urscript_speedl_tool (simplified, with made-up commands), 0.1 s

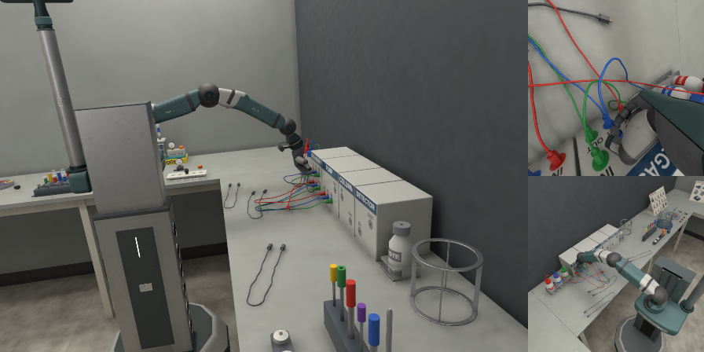R 169 491 1534, 56 68 -48, -11 63 77, 0, tips 19 39 105, 20 51 107, 7 45 63. Base. Camera 588, -2 30 95, 100 8 0

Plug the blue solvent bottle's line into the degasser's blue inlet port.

speedl(in_tool([0.000, 0.000, 0.000, 0.00, 0.00, 0.00]), a=5)
rq_move(255)
set_thumb([-0.011, -0.100, 0.045])
set_index([-0.021, 0.115, 0.045])
set_middle([0.000, 0.000, 0.031])
set_base([0.000, 0.000, 0.00])
